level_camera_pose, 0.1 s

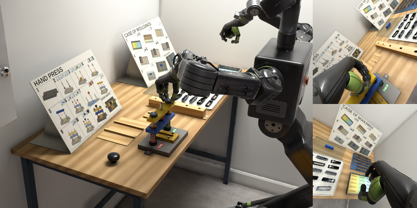R 376 595 1957, -1 100 0, -69 0 72, 15, tips 17 26 106, 17 68 108, 7 44 74, -10 40 66, -21 39 60. L 63 673 1445, -1 100 0, 65 1 -76, 21, tips 15 -29 124, 24 -65 125, 5 -65 125, -10 -41 58, -21 -40 53. Base. Camera 828, 1 43 90, 100 -2 0
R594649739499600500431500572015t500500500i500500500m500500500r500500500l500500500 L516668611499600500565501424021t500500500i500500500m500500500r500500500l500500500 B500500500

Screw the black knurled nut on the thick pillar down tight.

L516668611499600500553501415006t501479493i498512497m500510496l500499500
